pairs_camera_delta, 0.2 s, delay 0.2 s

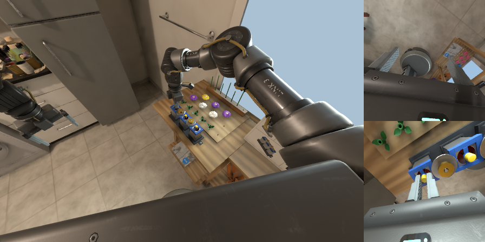R -35 -95 730, -1 58 81, 37 76 -54, 12. L -515 50 518, 0 59 81, 59 -65 47, 110. Base. Head -11 54. Camera 650, 0 -59 -81

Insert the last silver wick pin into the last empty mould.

R: position x=+0 y=+0 z=+0 rotation rx=+0.0 ry=-0.1 rz=+0.1 grip=+15 | L: position x=+0 y=+0 z=+0 | base forward=+0 left=+0 turn_left=+0.0
